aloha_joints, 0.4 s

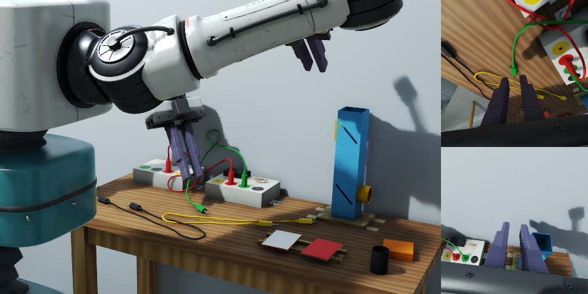R joints 136 62 -122 114 -109 60 59, 588 -310 326, 77 -2 -64, -3 -100 0, 20. L joints 71 3 -65 51 -89 87 -77, 517 -68 76, -24 -46 -85, 87 -49 2, 20. Torso joints 308. Base. Camera -644 -724 493, 86 44 -26, 46 -89 2
[1.242, 0.056, -1.143, 0.891, -1.549, 1.515, -1.339, 0.15, 2.375, 1.086, -2.136, 1.990, -1.907, 1.040, 1.036, 0.15, 0.308, 0.000, 0.000, 0.000]

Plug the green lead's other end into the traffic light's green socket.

[1.221, 0.062, -1.134, 0.876, -1.538, 1.503, -1.340, 0.15, 2.375, 1.086, -2.136, 1.991, -1.908, 1.040, 1.036, 0.15, 0.308, 0.000, 0.000, 0.000]
